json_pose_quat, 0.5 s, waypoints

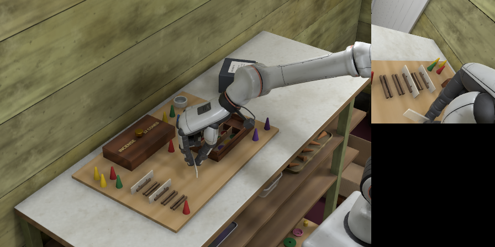R 510 252 73, 8 5 -100, 71 69 9, 0, tips 22 57 176, 24 75 178, 9 64 89, -14 60 80, -31 60 72. Camera -393 1241 1182, 55 -59 -59, -74 -68 -2
{"arm": {"position": [0.510, 0.252, 0.073], "rotation": [0.026, 0.389, 0.920, 0.039], "gripper": 0.000, "thumb": [0.022, 0.057, 0.176], "index": [0.024, 0.075, 0.178], "middle": [0.009, 0.064, 0.089], "ring": [-0.014, 0.060, 0.080], "little": [-0.031, 0.060, 0.072]}}

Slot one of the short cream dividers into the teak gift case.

{"arm": {"position": [0.532, 0.199, 0.082], "rotation": [0.020, 0.218, 0.975, 0.045], "thumb": [0.023, 0.071, 0.172], "index": [0.026, 0.060, 0.172], "ring": [-0.014, 0.061, 0.079]}}
